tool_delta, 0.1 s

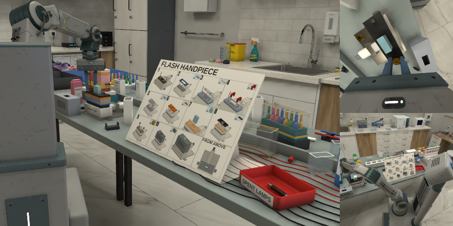R -330 271 1442, 0 100 -1, -95 0 -30, 20. Base. Camera 384, 1 25 97, 100 -2 0

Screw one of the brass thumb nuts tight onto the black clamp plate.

R500500500500500497490 B500500500
